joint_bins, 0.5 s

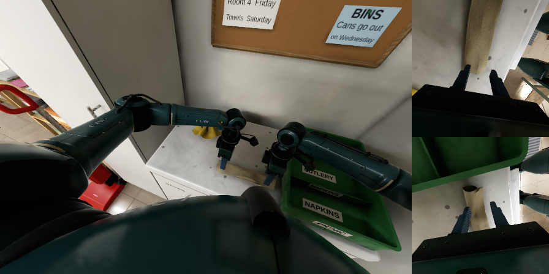R joints 61 33 -81 97 74 -90 -22, 409 -126 68, -17 0 -99, -98 10 17, 44. L joints 70 18 -93 83 -99 84 -30, 427 45 60, -18 1 -98, -98 9 18, 44. Torso joints 506. Base. Camera 104 24 581, 62 20 -75, 31 -95 0

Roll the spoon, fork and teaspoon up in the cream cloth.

129 123 124 123 126 133 129 103 124 135 125 133 120 120 128 103 128 128 128 128
